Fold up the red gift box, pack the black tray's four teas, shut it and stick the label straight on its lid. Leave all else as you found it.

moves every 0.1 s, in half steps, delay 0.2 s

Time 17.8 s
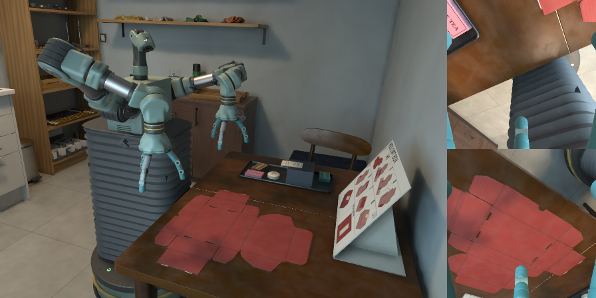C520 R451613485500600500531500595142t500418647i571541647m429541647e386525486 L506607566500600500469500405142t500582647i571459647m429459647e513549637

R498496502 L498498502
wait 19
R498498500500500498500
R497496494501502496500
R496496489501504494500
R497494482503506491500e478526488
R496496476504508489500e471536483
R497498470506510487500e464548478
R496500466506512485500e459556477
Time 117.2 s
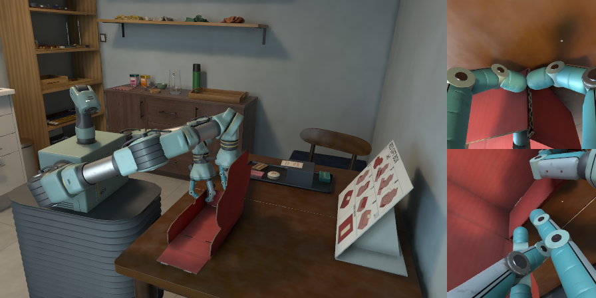C520 R509631509503600506527494596030t500534630i513512656m484508656e450584465 L488652520512597481546511588008t500515629i505500630m486492630e484603600

hold
R497504505502496500500
R499510508502492500500
R499516508
R499518506
R498516502
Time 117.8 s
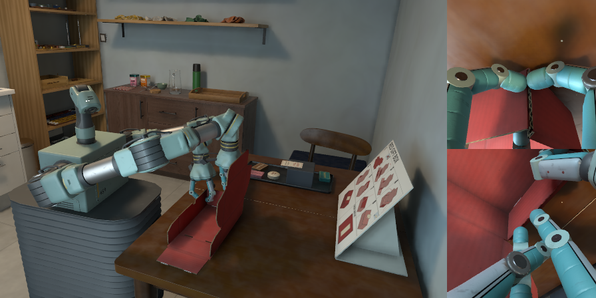C520 R509632509502600507525493596030t500534630i513512656m484508656e450585465 L488652520512597481546511588008t500515629i505500630m486492630e484603600

R498514500
R498512498i501501500 Lt500493497i498501498m510510489
Lt500492495i496502496m511510487
Lt500490494i494503495m513511486
Ri500501500 Li493504494m514512485
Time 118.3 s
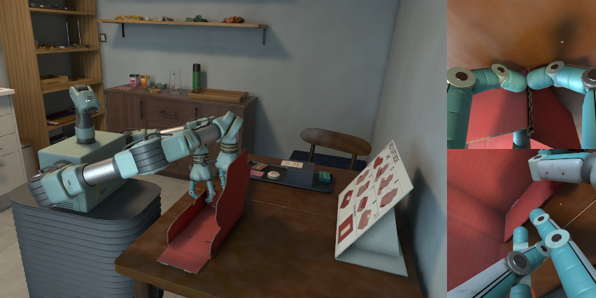C520 R509634510503600507524492597030t500534630i513512656m485508656e451586465 L488653520512597481546511588007t500515630i505500629m486493630e484604600

hold
Lt500490493
hold
R498512498i499501500m499501500
R498518498
R498524498m500501500
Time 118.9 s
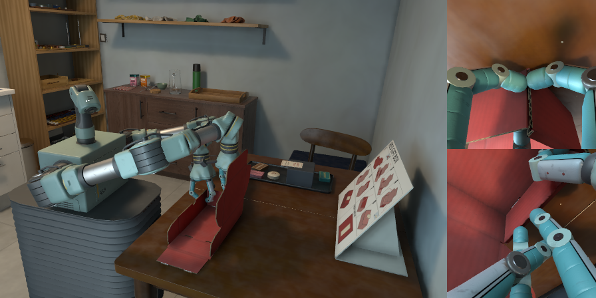C520 R509634510503600508524492597030t500534630i513512655m485508656e451587464 L488653520512597481546511588007t500514630i505500629m487493630e484604600

R498530498
R500536498
R500538498
R500540498i500502500
R500540500
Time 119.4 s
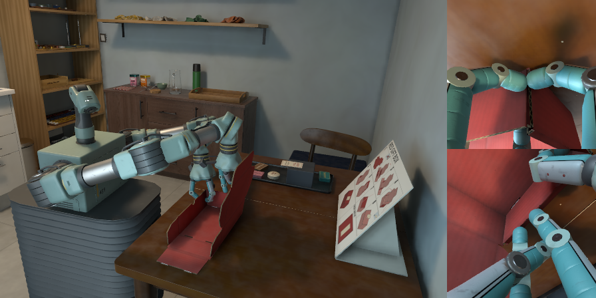C520 R509634510503600508524491597030t500534630i512511655m484507656e451587464 L488653520512597481546511588007t500515630i505500629m487493630e484604600

Ri500503500m502502500
hold
Ri500504500m502503499
Li492503494m512510486
Rm502504499
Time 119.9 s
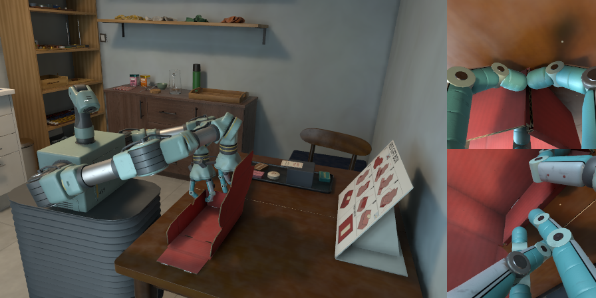C520 R509634510504600509524491597029t500534630i512511655m484507656e451587463 L488653520512597481546511588007t500515630i506500630m488494630e484604600

R502540498i499504500m502504500
R502544498i500504501m501505501
R502548500m501506501
Ri500504501m502505501
Ri500504500m504504500
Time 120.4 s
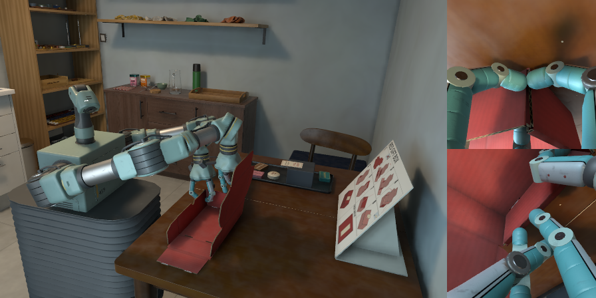C520 R509634510504600509524490597030t500534630i513511655m483507655e451588463 L488653520512597481546511588007t500515630i506500630m488494630e484604600

Rm505503499
Ri501505500m505503499
Ri500504500
Rm506503499 Lt500489492m512510487
Ri499504500 Lt500492494i494502495m509507491
Ri498503500m507502499 Lt500498499i498501499m503502498
